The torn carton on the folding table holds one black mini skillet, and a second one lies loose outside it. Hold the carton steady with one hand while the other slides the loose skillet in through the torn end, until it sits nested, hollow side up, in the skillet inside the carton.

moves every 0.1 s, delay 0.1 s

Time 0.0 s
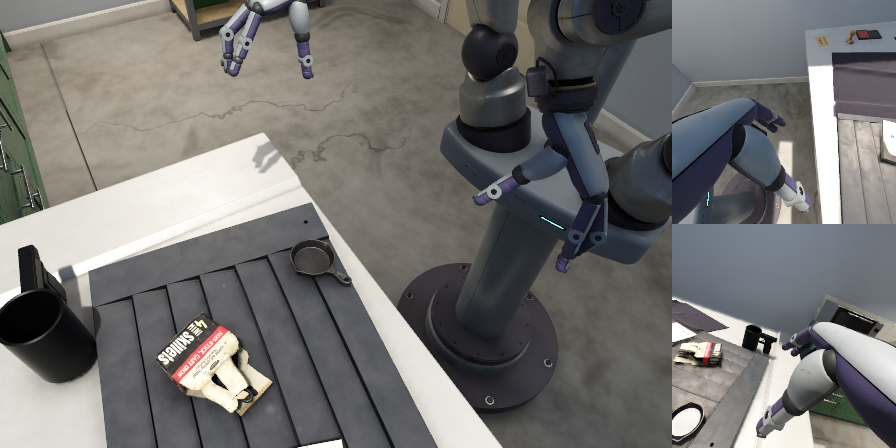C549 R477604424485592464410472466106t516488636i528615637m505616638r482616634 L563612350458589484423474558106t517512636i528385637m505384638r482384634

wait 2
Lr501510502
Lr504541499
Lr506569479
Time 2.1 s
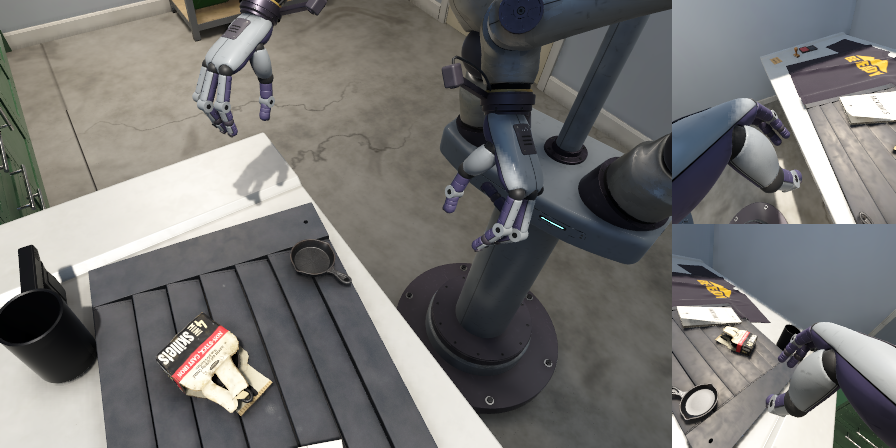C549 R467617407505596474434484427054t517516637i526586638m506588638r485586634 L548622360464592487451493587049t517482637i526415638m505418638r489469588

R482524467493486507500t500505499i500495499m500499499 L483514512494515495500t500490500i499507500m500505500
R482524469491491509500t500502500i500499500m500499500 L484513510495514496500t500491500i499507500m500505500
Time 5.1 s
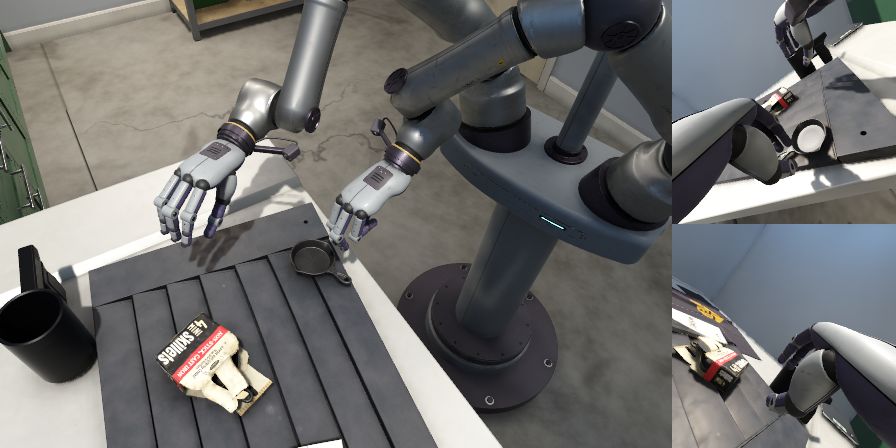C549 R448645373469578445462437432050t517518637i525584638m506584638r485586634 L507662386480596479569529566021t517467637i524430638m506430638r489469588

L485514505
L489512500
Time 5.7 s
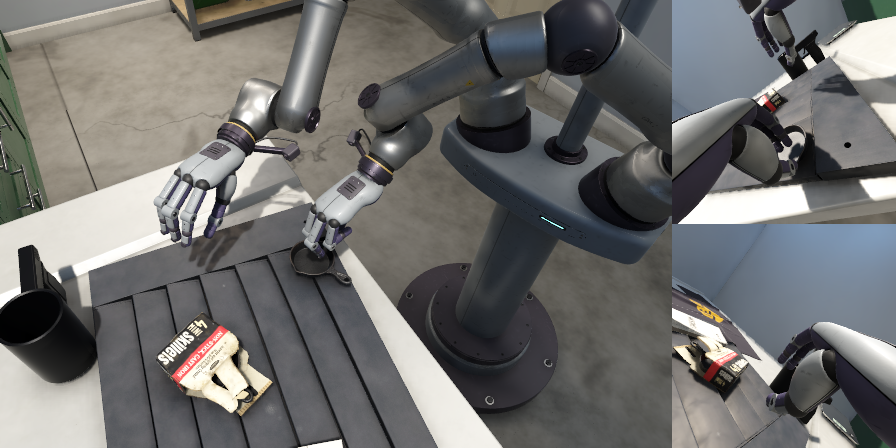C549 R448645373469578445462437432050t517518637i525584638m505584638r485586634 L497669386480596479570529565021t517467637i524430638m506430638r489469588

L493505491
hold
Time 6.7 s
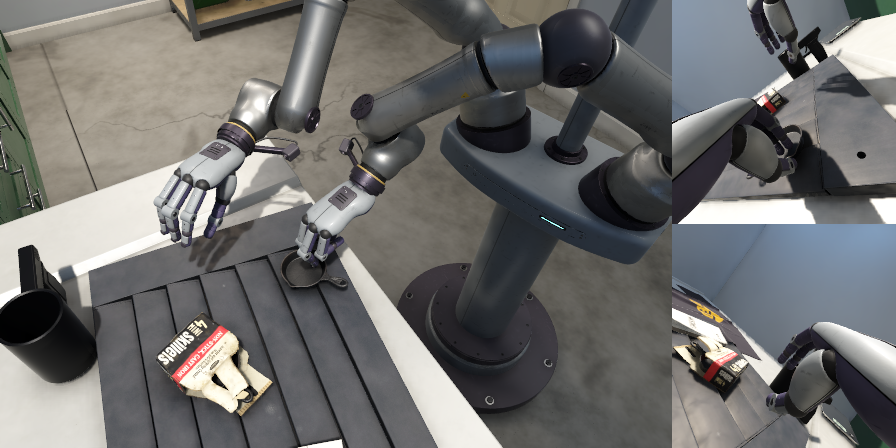C549 R448645373469578445462437432050t517518637i525584638m506584638r485586634 L494671383480596479570529565013t517465637i524435638m506436638r489469588

Li500505500m500505500
Li500505500m500505500
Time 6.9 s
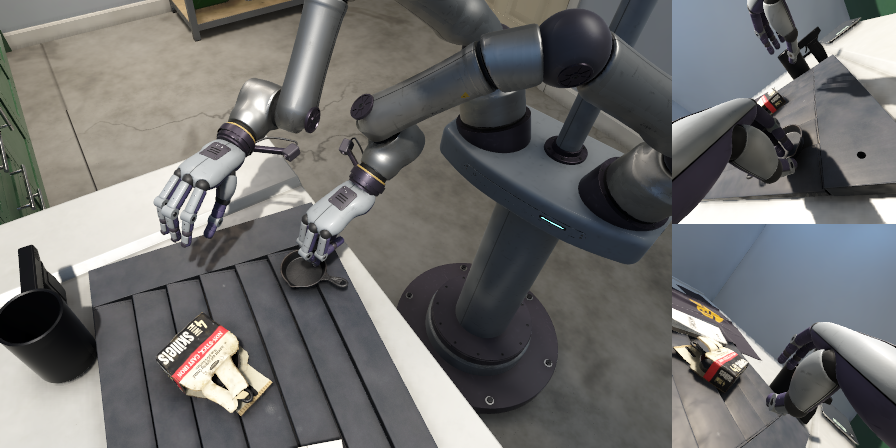C549 R448645373469578445462437432050t517518637i525584638m506584638r485586634 L494671383480596479570529565010t517465637i523438638m505439638r489469588

Li500505500m500504500
Lt500491498i500503499m500502499r500500499
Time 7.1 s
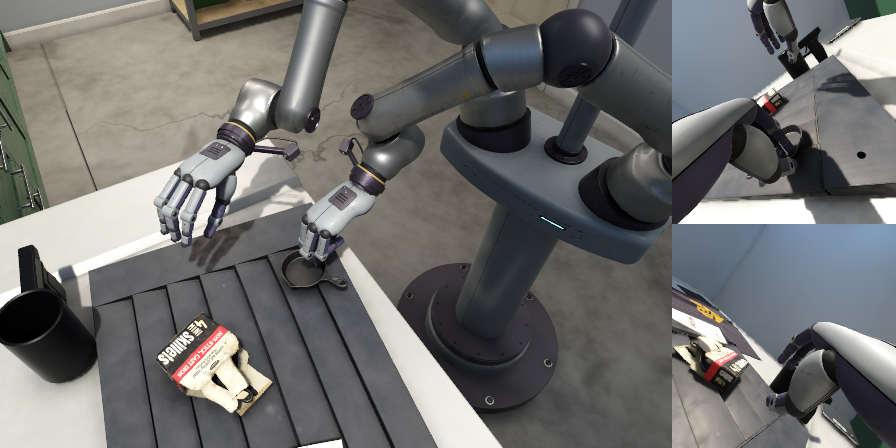C549 R448645373469578445462437432050t517518637i525584638m506584638r485586634 L494671383480596479570529565007t517466637i523441638m506443638r489469588

Lt500496500i500502500m500501500r500500501
Lt500497500
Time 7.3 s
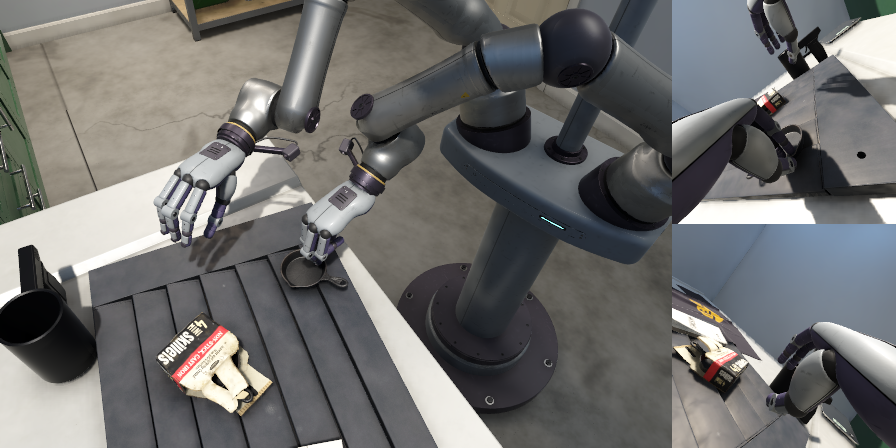C549 R448645373469578445462437432050t517518637i525584638m505584638r485586634 L494671383480596479570529565002t517462636i523443637m506444637r489469588

Lt501491497i500505498m500505498r500500498
Lt502480492i499511495m500510494r500502495
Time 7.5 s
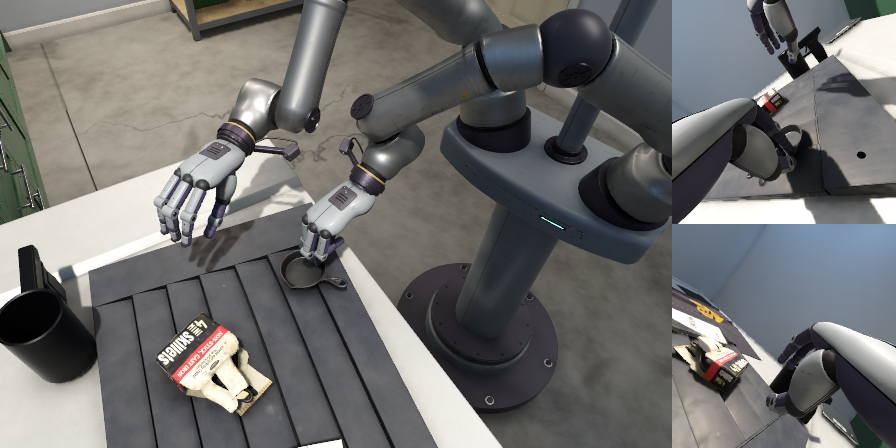C549 R448645373469578445462437432050t517518637i525584638m506584638r485586634 L494671383480596479570529565002t517462637i523443638m506444638r489470588

Lt503473488i499514493m500513492
Lt503475489r500501495
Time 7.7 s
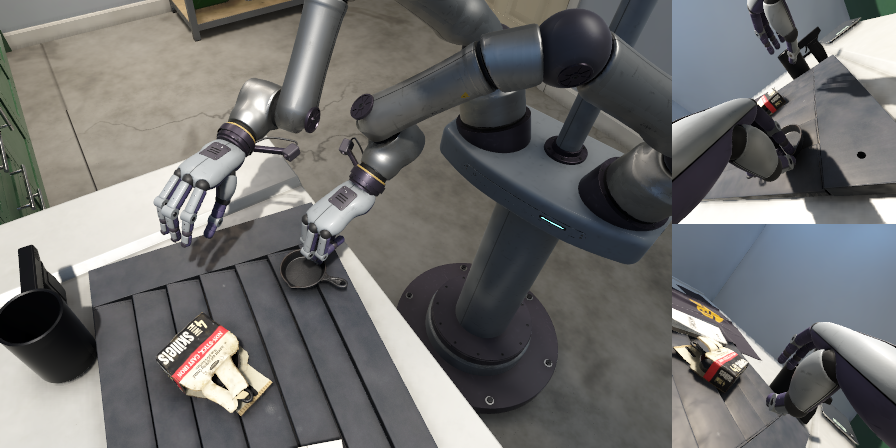C549 R448645373469578445462437432050t517518637i525584638m505584638r485586634 L494671383480596479570529565000t517460636i523445637m506445637r489471585

Lt502475490i499514494r500501495
Lr500501495
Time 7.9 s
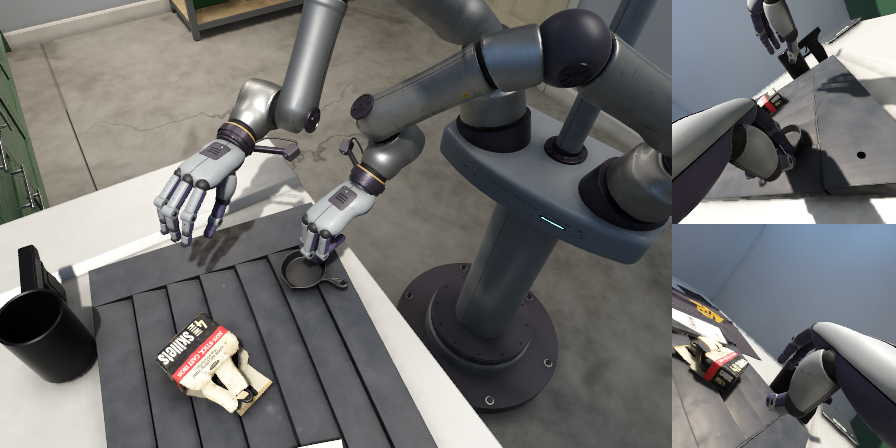C549 R448645373469578445462437432050t517518637i525584638m506584638r485586634 L494671383480596479570529565000t517459636i523445637m505446637r489471582

Lm500512494r500501495
L500500500499500501500m500511494r500501495
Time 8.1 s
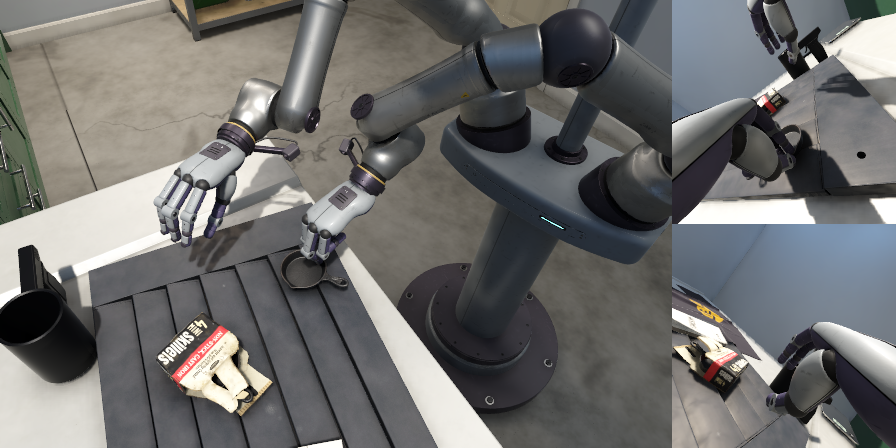C549 R448645373469578445462437432050t517518637i525584638m505584638r485586634 L494671383480596479570529565000t517460636i523445637m506446636r489472579

L500499500498500502500r500501495
L501498501496500504500r500500495
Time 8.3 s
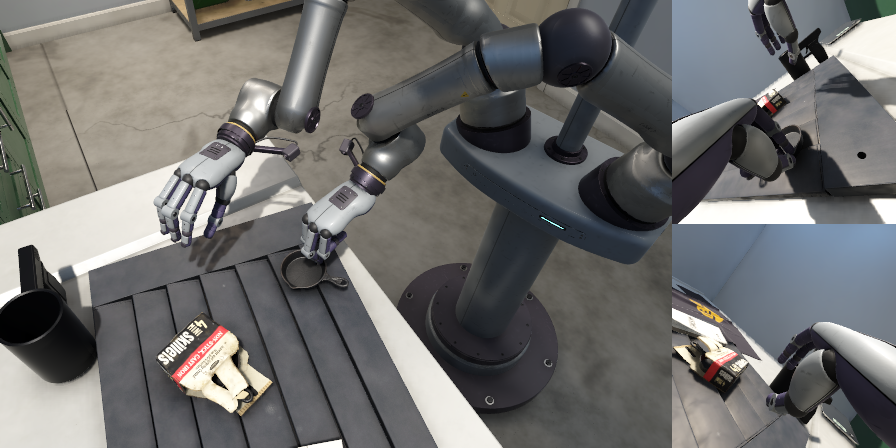C549 R448645373469578445462437432050t517518637i525584638m505584638r485586634 L494670383479595478570531565000t517460636i523445637m505446637r489473576

L502497501493500506500
L501495501492500508500
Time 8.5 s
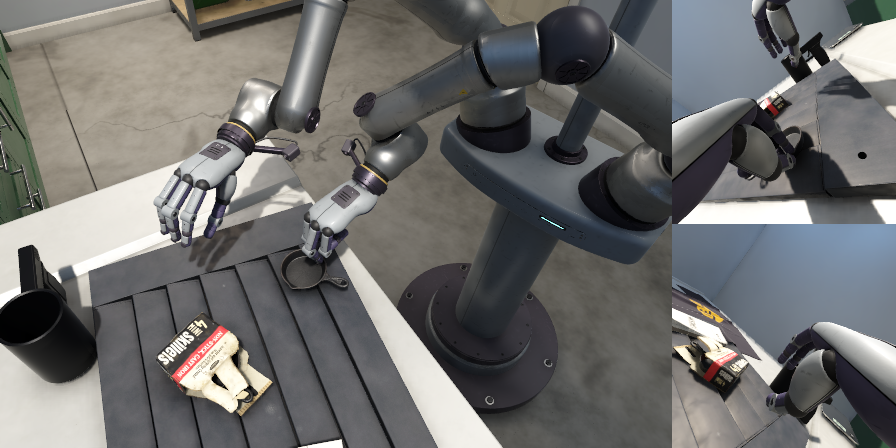C549 R448645373469578445462437432050t517518637i525584638m506584638r485586634 L494670383475593474568536564000t517459636i523445637m505446637r489473573

L500491500495500506500r500500498
R500500499 L500486498
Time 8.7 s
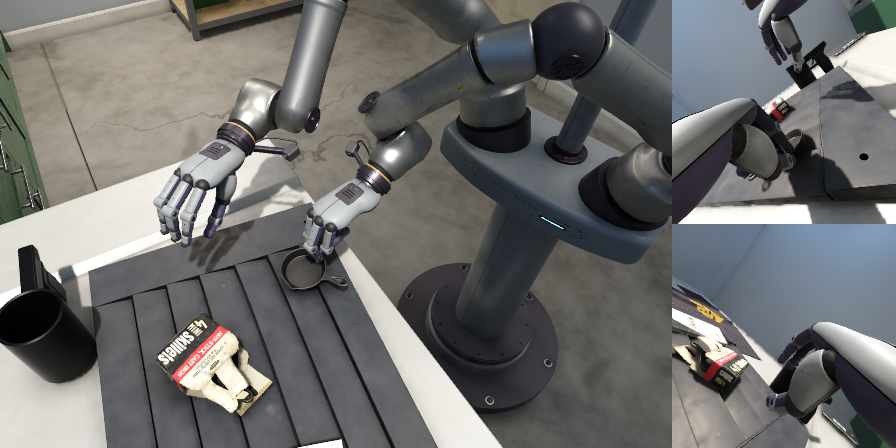C549 R448645373469578445462437432050t517518637i525584638m506584638r485586634 L494668383470590470566543561000t517459636i523444638m506446637r489472572

R502501495 L500477490499501500500
R504503489 L500472480498503500500
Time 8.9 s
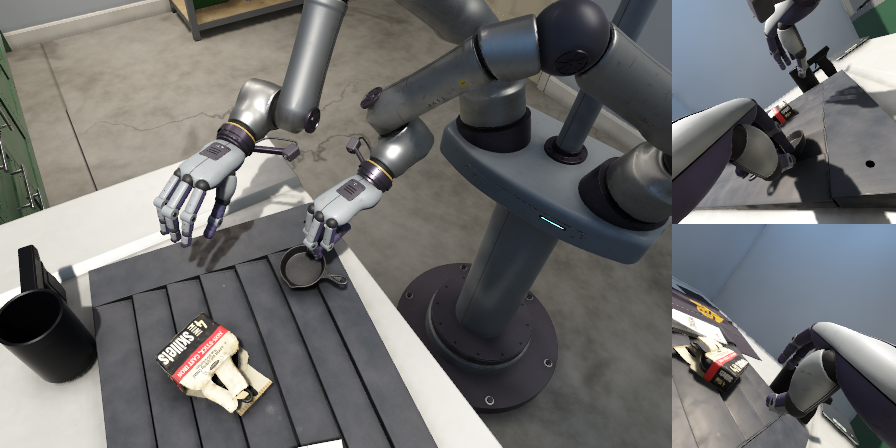C549 R448645373469578445462437432050t517518637i525584638m506584638r485586634 L494665382469590469566544561000t517459636i523444638m505446637r489472570

R507507480 L499473468497504501500
R510513471 L498477459497505501500
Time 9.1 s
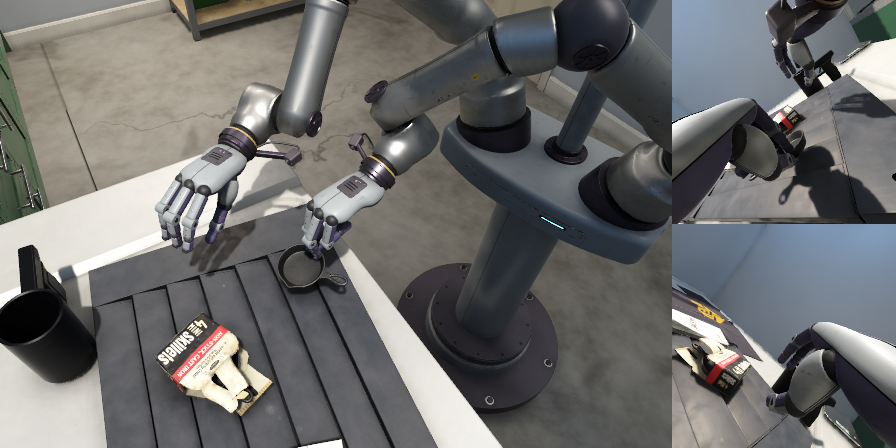C549 R449646370469578445462437432050t517518637i525584638m505584638r485586634 L494658376468589468567545558000t517459636i523444638m505445637r489473570

R513519464 L498482453497506501500
R514523463 L498487451497506501500
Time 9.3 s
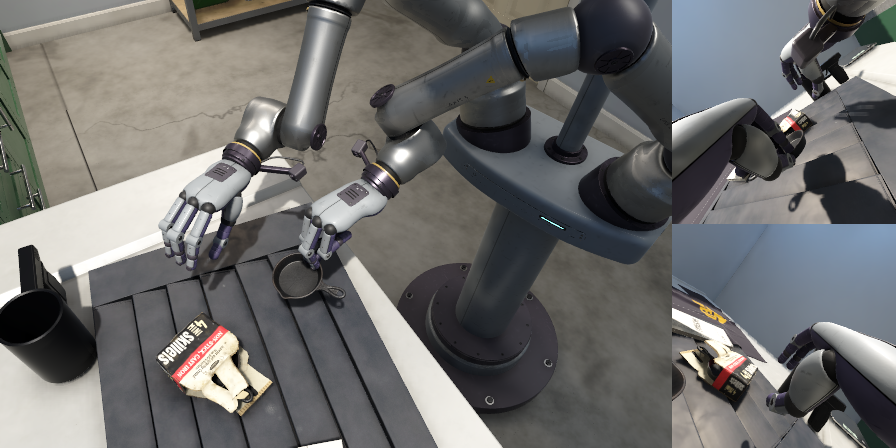C549 R451649363470578445462437432050t517518637i525584638m505584638r485586634 L493654367466588468569547555000t517459636i523444638m505445637r489473570

R513524467 L498492451497506501500
R510523472 L498495450496506501500
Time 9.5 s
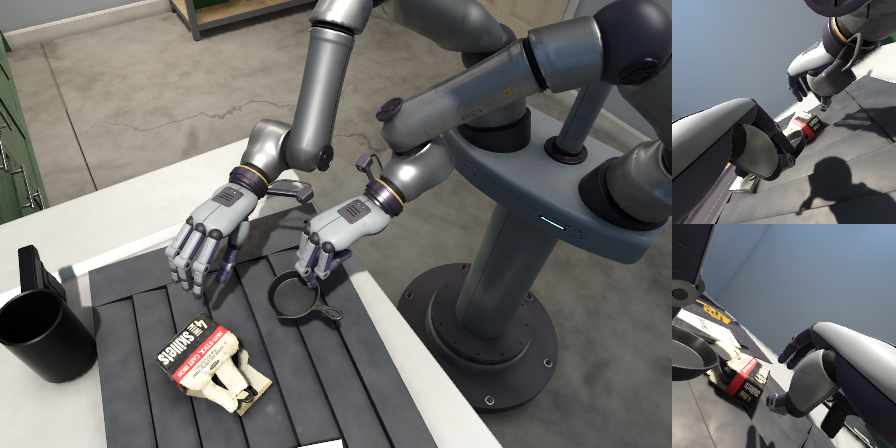C549 R454655355470578445462437432050t517518637i525584638m505584638r485586634 L493651356464587467572548550000t517459636i523444638m506445637r489473570

R507518481 L498498449496506502500t501476490i499516493m500512493
R504511490 L497500450497506502500
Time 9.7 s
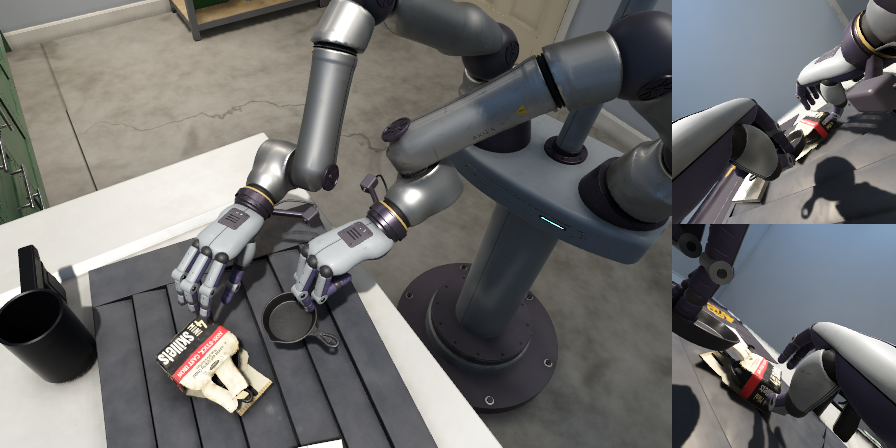C549 R456659349470578445462437432050t517518637i525584638m506584638r485586634 L492650344462586466574550545000t517459636i523444638m505445637r489473570

R502504495 L497502451497505501500
R500502499 L496504451497505501500
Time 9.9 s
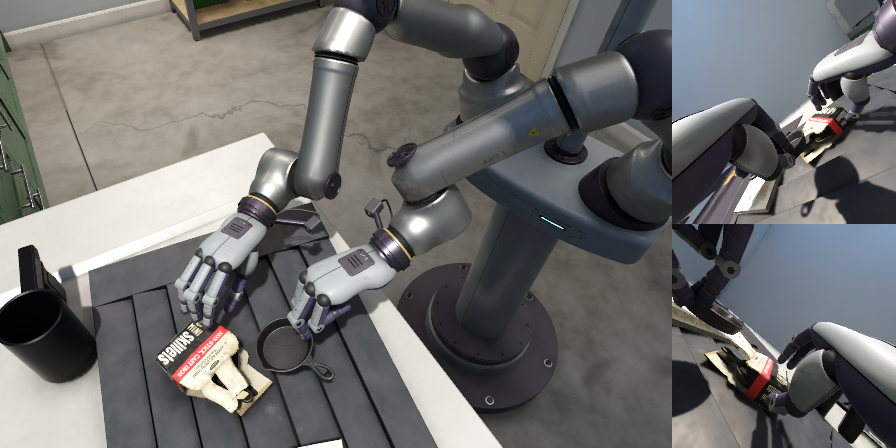C549 R457661347469578445463437432050t517518637i525584638m506584638r485586634 L491650333460585466575552541000t517459636i523444638m505445638r489473570

L496506451497506502500
L495508451496506502500
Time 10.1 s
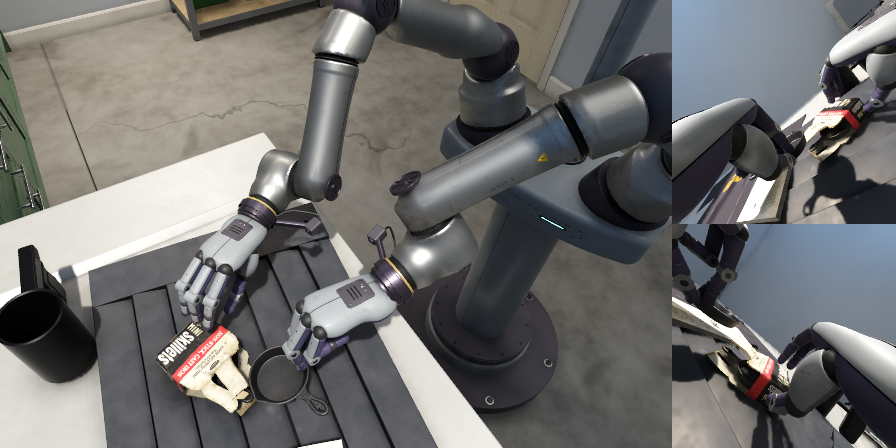C549 R457661347469578445463437432050t517518637i525584638m505584638r485586634 L490652322458584466576553537000t517459636i523444638m506445638r489473570

L494510457496505501500
R500500500 L494511463497505501500
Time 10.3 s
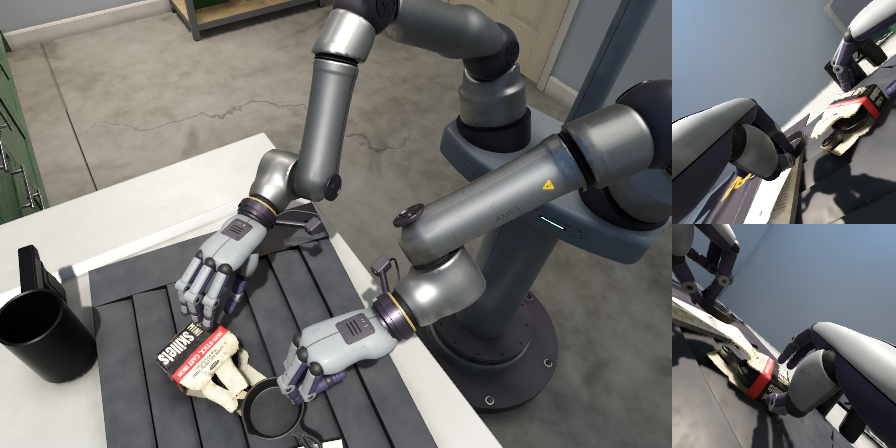C549 R457661347469578445463437432050t517518637i525584638m506584638r485586634 L489654312456583466578555531000t517459636i523444638m506445638r489473570

L495510475498504501500
L495508487498502501500
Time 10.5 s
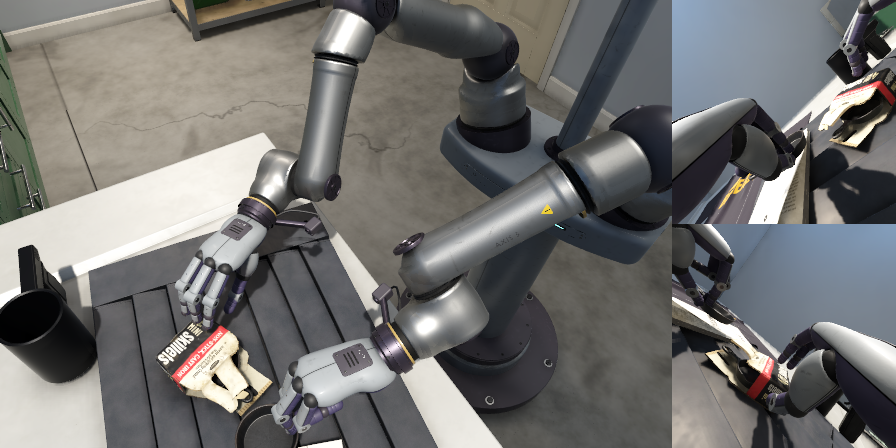C549 R457661347469578445462437432050t517518637i525584638m506584638r485586634 L488656304454582466579555528000t517459636i523444638m506445638r489473570

L496503495
hold
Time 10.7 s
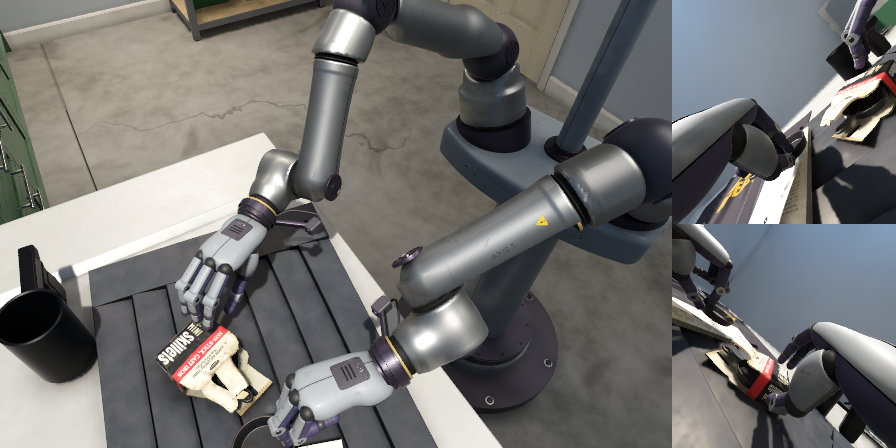C549 R457661347469578445462437432050t517518637i525584638m506584638r485586634 L487658302453582466579556526000t517459636i523444638m505445638r489473570

L500499500
hold
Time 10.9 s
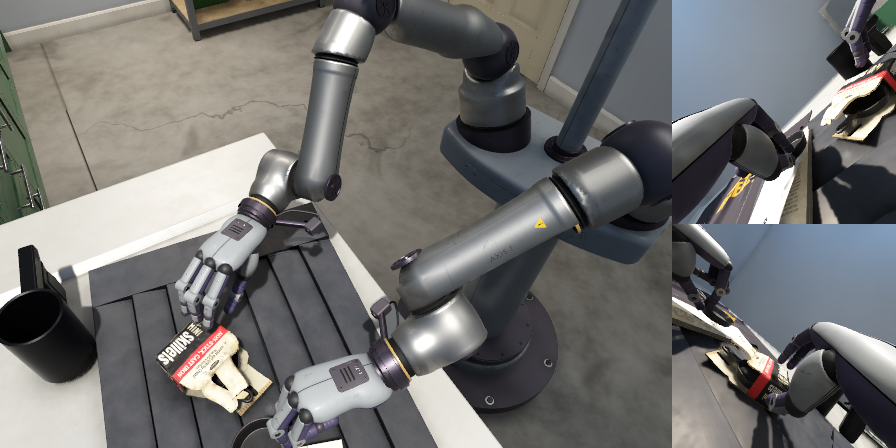C549 R457661347469578445462437432050t517518637i525584638m505584638r485586634 L487658302453581466579556526000t517459636i523444638m506445638r489473570

L500500501
R498502499500498500500 L498501502
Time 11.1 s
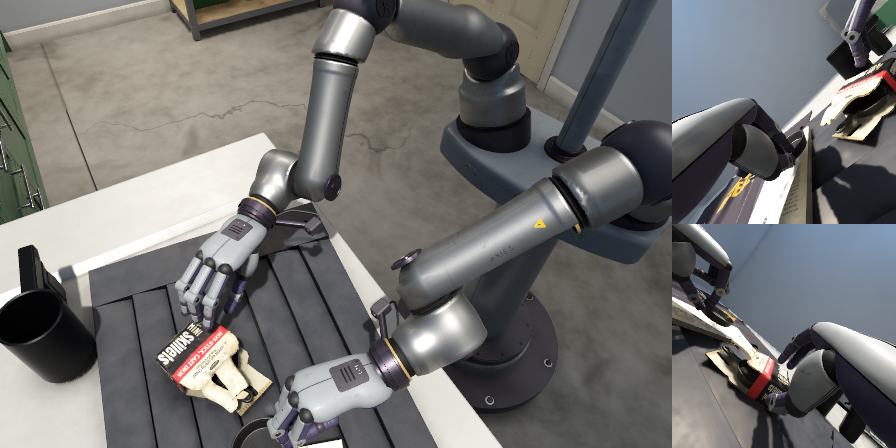C549 R457661347469578445463437432050t517518637i525584638m505584638r485586634 L487658302453581466579556526000t517459636i523444638m505445638r489473570

R496504498499495500500 L497502504498499500500
R493508496499491501500 L496504505497498500500
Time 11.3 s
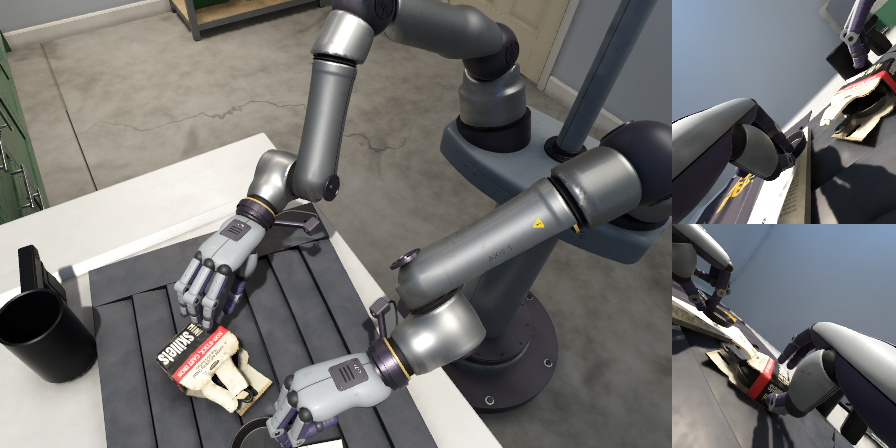C549 R456662347471578444464437431050t517518637i525584638m506584638r485586634 L486658303453581465578556526000t517459636i523444638m505445638r489473570

R492511495499488501500t500503500i500497500m500498500r500497500 L495505505497498499500
R494510497499490501500t500505500i499495500m500495500r500495500 L495505505
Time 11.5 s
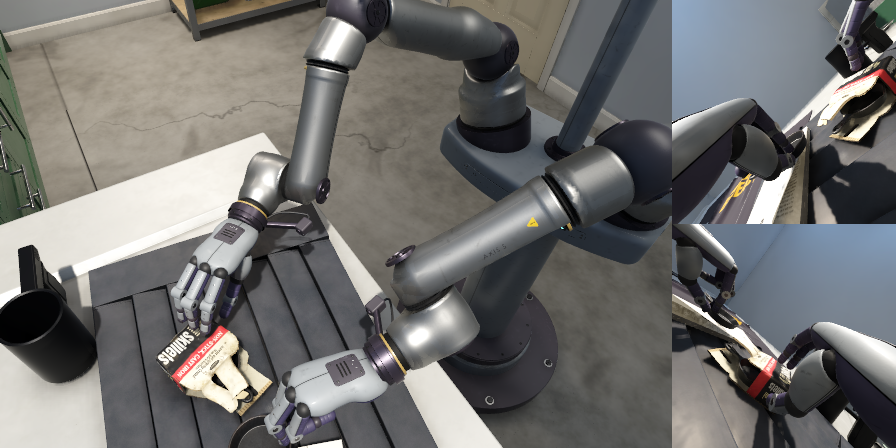C549 R455664346474577442470436429050t517518637i525584638m505584638r485585634 L485659304454580462578557526000t517459636i523444638m505445638r489473570

R496506498498493501500t500505500i499494500r500495500 L496504506498499500500
R498503499t500505500i499494500m500496500r501494500 L496504505497499500500t500477490i499516492
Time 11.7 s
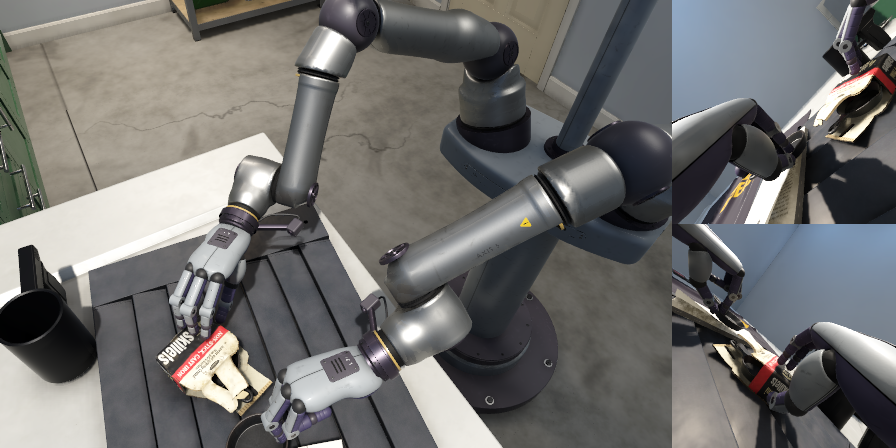C549 R454666345478576439475436428043t517521637i525581638m505581638r485582634 L484660305455580461578557526000t517459636i523444638m506445638r489473570

R499502500t500504500i499494500m500496500r501494500 L495505505497499499500
R500499500500500500500t500504500i499494500m500496500r501494500 L495504505497498499500
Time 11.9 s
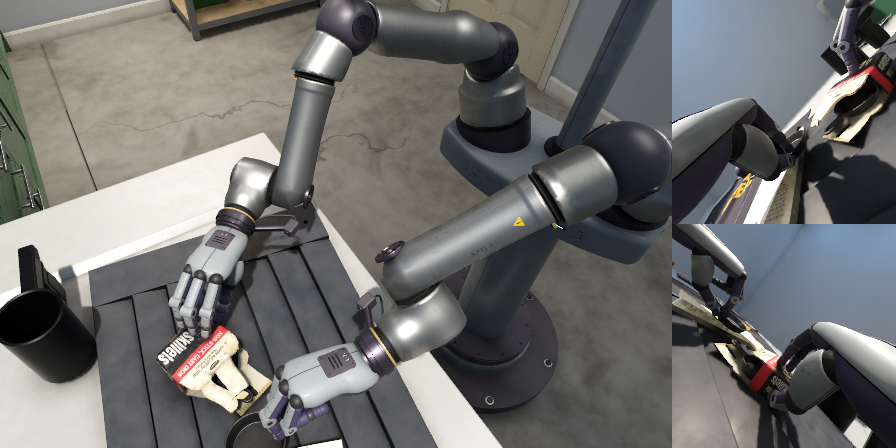C549 R454666345479576438477435428038t517524637i525577638m506579638r486578634 L483661306456579459578557525000t517459636i523445638m505445638r489473570

R500500500t500504500i500499500m500496500r501494500 L495504506497498500500
Rt500505500m500496501r501494500 L495503505497499500500
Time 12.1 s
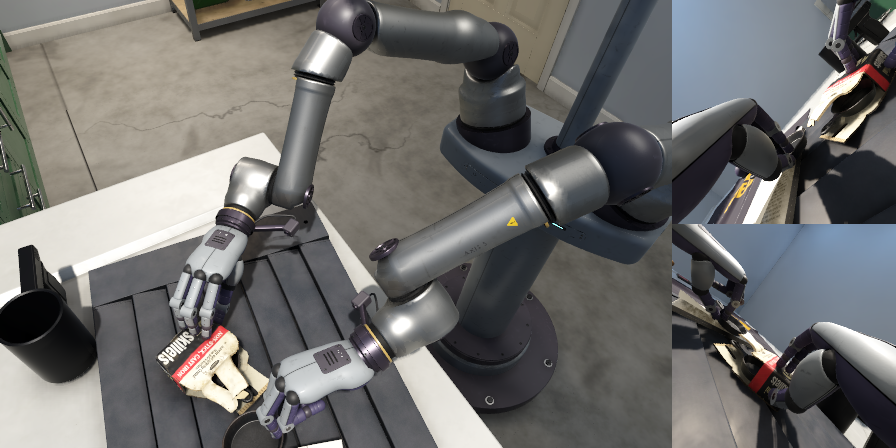C549 R453666345479576438477435428033t517526637i525575638m506576638r486575634 L482662307457579456578557525000t517459636i523445637m505445638r489473570

Rt499500500m500496501r501494500 L495504505498499499500
Rt500502499i500496499m500500499r500497500 L493504506
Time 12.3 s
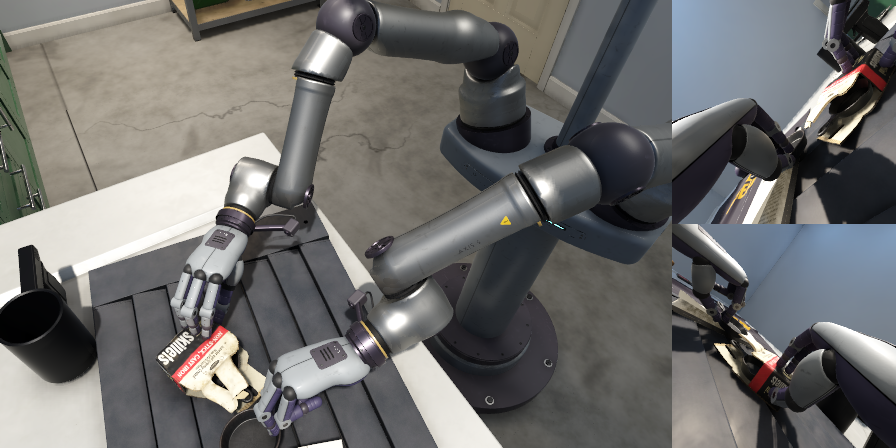C549 R453666345479576438477435428032t517527637i525576638m505575638r486571634 L481663308457578454578557525000t517459636i523445637m506445638r489473570

Rt500506499i499494499m500499499 L491503507499499500500
Rt500508499 L490501509
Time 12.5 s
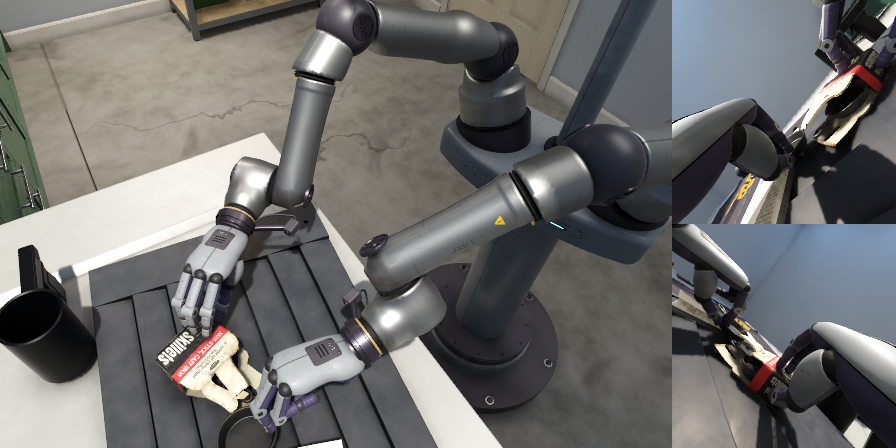C549 R453666345479576438477435428031t517527637i525574638m506574638r487569634 L480664309458578454578557525000t517459636i523445637m506445638r489473570

Rt500507499m500498499 L489498510499500500500
Rt500507499i500495499m500497499r500497499 L492492508498500499500
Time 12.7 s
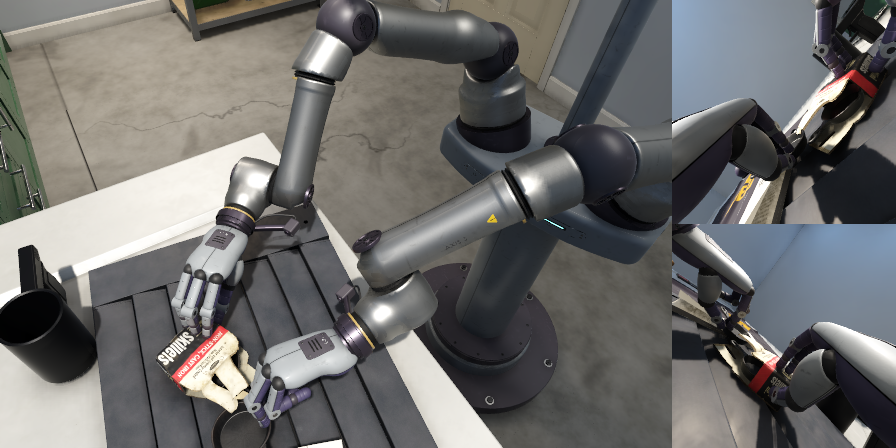C549 R454666345479576438477435428029t517528637i524573638m506574638r487569634 L477664311459578453578557525000t517459636i523445637m506445638r489473570

L496488509498500498500
L498487512498501498500
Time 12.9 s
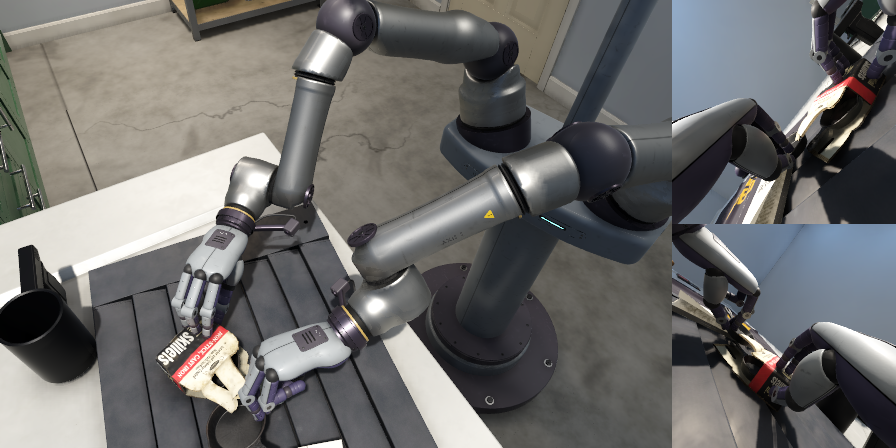C549 R454666345479576438477435428028t517529637i524573638m505573637r487569634 L476662313460578452579556525000t517459636i523445637m505445638r489473570

Ri500495499 L499489515498501498500
L500494517
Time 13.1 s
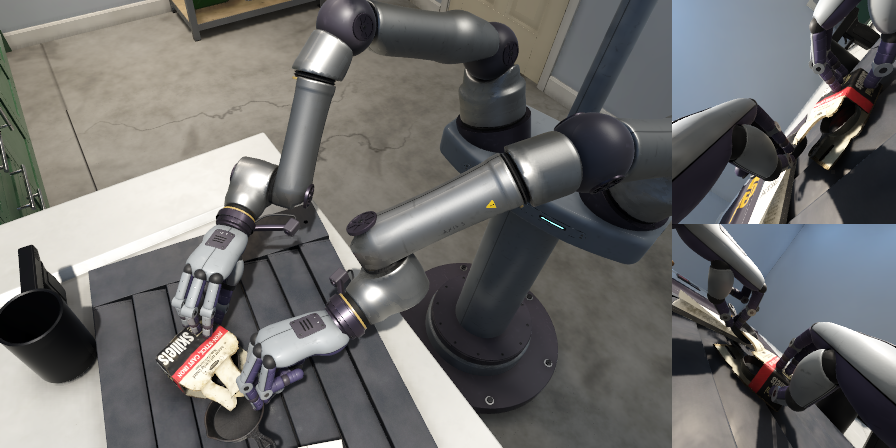C549 R454666345479576438477435428027t517529637i524573638m506573637r487568634 L476660316461578451580555523000t517459636i523445637m505445638r489473570

L499500518t501477491m500513492
L498506516
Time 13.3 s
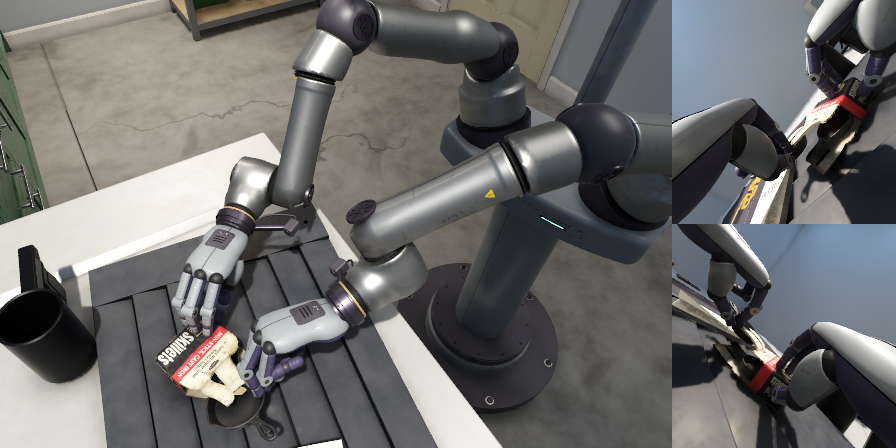C549 R454666345479576438477435428027t517529637i524572638m505573637r487568634 L476659320461578451581555523000t517459636i523445637m505445638r489473570

L497510514502500502500
L495510512504500505500
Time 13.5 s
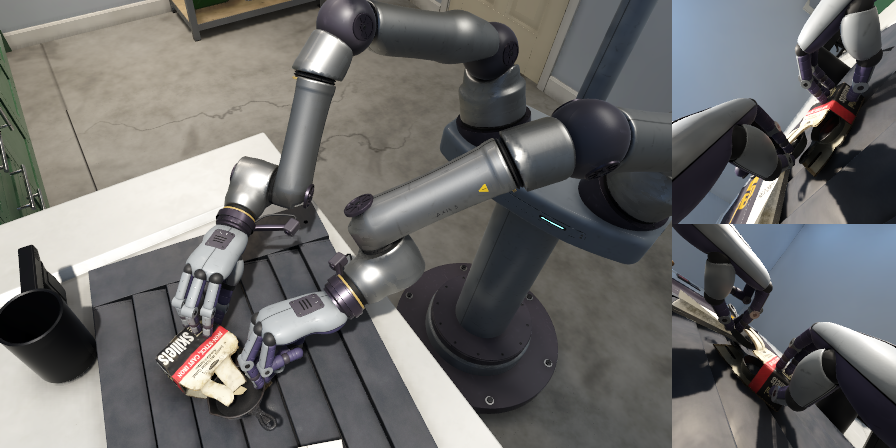C549 R454666345479576438477435428027t517529637i524572638m506573637r487568634 L475661323461578451580555523000t517459636i523445637m506445638r489473570

L494508510506499506500
L492505509506499506500
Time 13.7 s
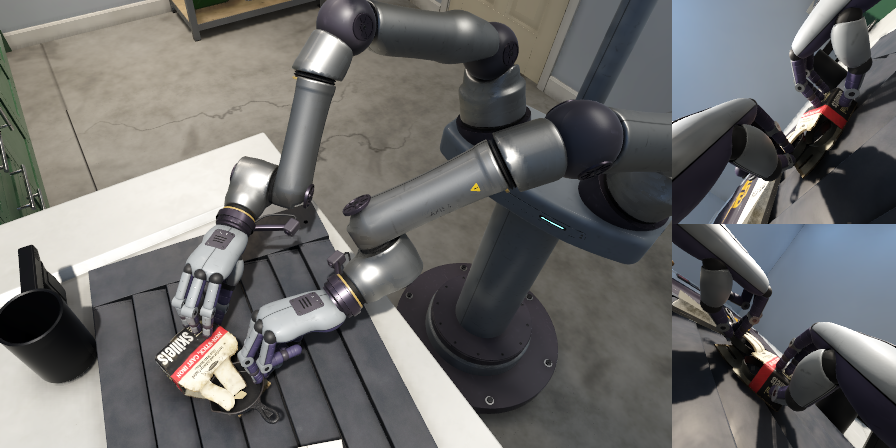C549 R453666345479576438477435428026t517529637i524572638m505572637r487568634 L474663326457578454578557525000t517459636i523444637m506446637r489473570

L491502508505500506500
L492502508503501504500
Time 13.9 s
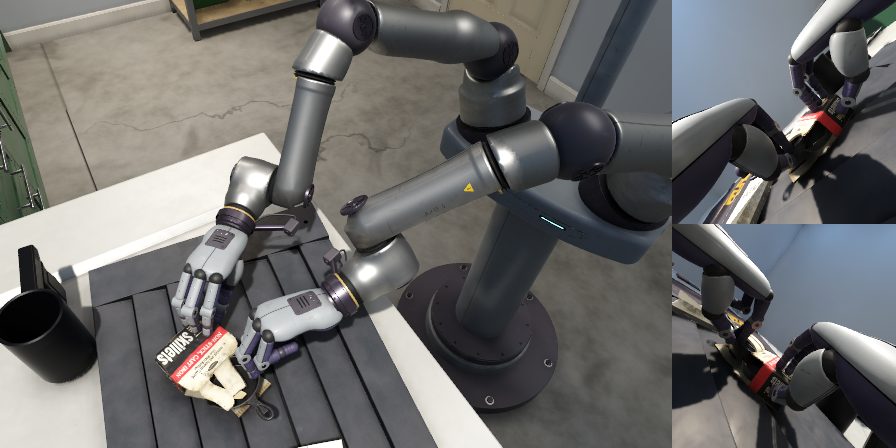C549 R453666345479576438477435428026t517529637i524572638m506572637r487568634 L472664328454578457575560528000t517459636i523445637m506446638r489473570

L493501507502500503500
L495500504
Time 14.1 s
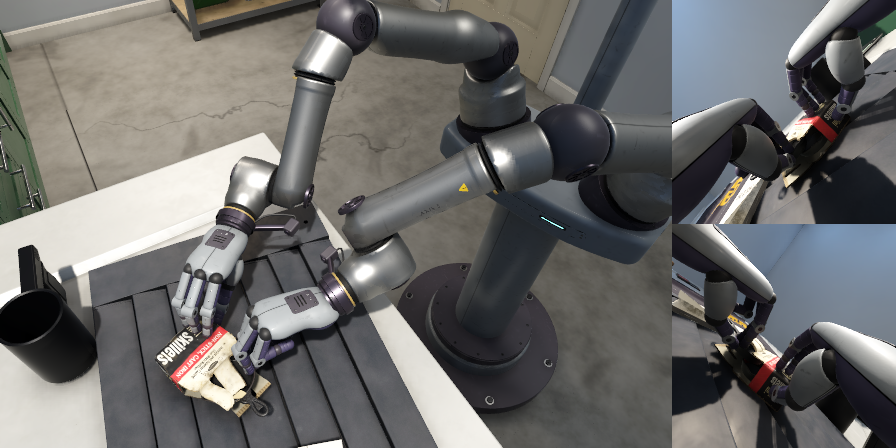C549 R454666345479576438477435428026t517529637i524572638m505572637r487568634 L470664330452578459574561529000t517459636i523445637m505446638r489473570

hold
hold
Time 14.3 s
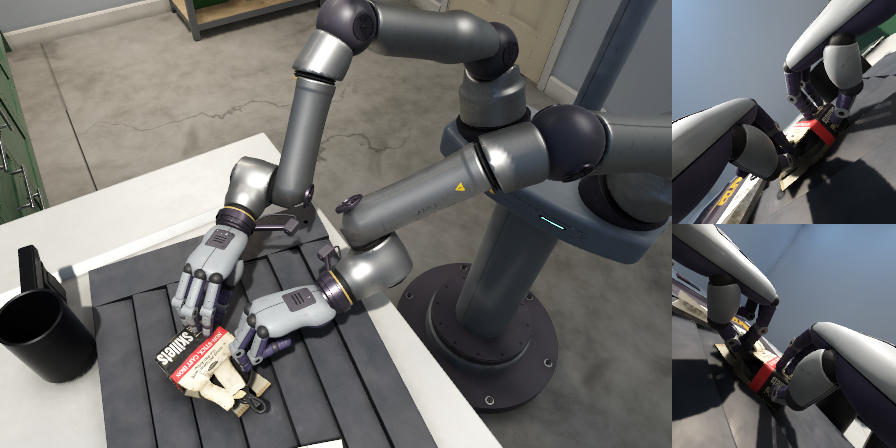C549 R454666345479576438477435428026t517529637i524572638m506572637r487568634 L469664330451577460573562530000t517459636i523445637m505446638r489473570

hold
Lt500488496i499508496m500506496
Lt500501500i500501500m500499500
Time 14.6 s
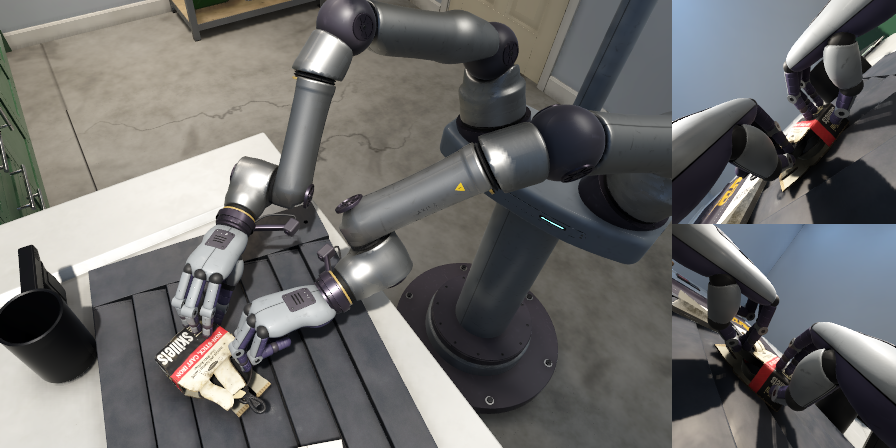C549 R454666345479576438477435428026t517529637i524572638m505572637r487568634 L469664330451577459573562530000t517459636i523444637m505446638r489473570

Li500499500
Lt500502500i500499500m500499500
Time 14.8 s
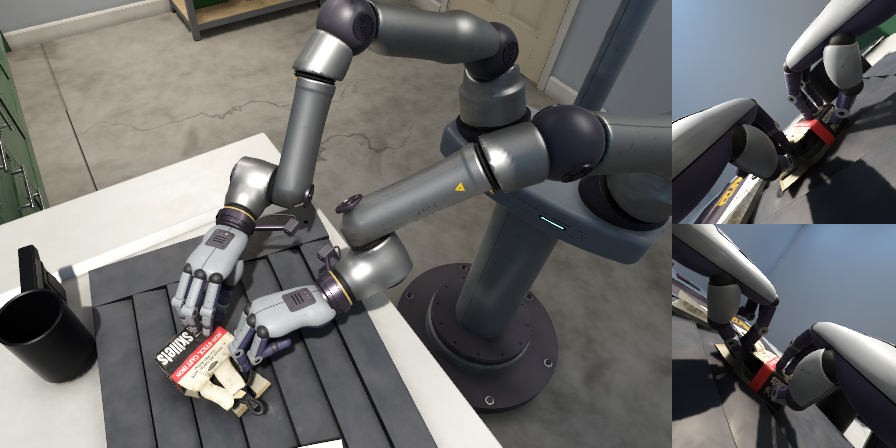C549 R453666345479576438477435428026t517530637i524572638m506572637r487568634 L469664330451577459573562530001t517461636i523443638m505444638r489473570

Lt500501500i500498500m500498500
Lt500502500i500497500
